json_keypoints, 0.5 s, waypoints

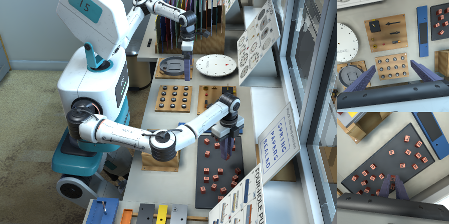R 563 -109 830, 0 0 -100, 71 71 0, 17. L 380 320 946, 0 0 -100, 0 -100 0, 128. Base. Camera 518 -1254 1958, -12 77 -62, 99 12 -5
{"right": {"points": [562.5, -109.4, 949.9, 549.8, -122.6, 829.8, 576.1, -96.4, 829.9]}, "left": {"points": [380.1, 319.8, 1066.3, 380.2, 245.6, 946.4, 380.1, 393.6, 946.2]}, "base": [0.0, 0.0, 0.000]}

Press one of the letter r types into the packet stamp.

{"right": {"points": [385.4, -76.3, 1009.5, 375.5, -78.4, 889.5, 394.9, -73.9, 889.5]}, "left": {"points": [379.9, 319.6, 1066.4, 380.1, 245.5, 946.5, 380.0, 393.5, 946.4]}, "base": [-0.3, 0.0, 0.000]}
